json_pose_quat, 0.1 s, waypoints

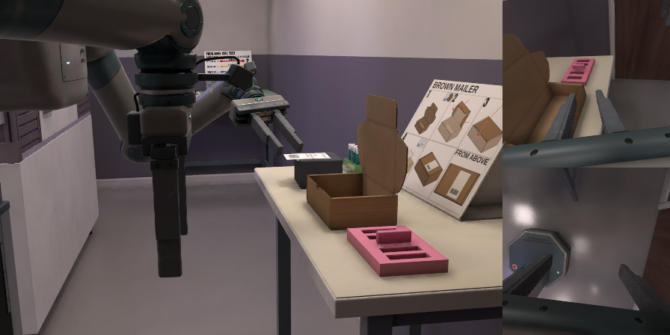R 322 -411 127, 0 0 -100, 0 -100 0, 128. L 528 114 150, 36 -81 -46, -92 -38 -5, 38. Base. Camera 375 -1050 350, 6 98 -20, 100 -7 -2
{"right": {"position": [0.322, -0.411, 0.127], "rotation": [0.001, -1.000, 0.000, 0.001], "gripper": 0.128}, "left": {"position": [0.528, 0.114, 0.150], "rotation": [0.270, 0.703, -0.488, 0.442], "gripper": 0.038}, "base": [0.000, 0.000, 0.000]}

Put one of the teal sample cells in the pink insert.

{"left": {"position": [0.573, 0.168, 0.141], "rotation": [0.190, 0.721, -0.571, 0.345]}}
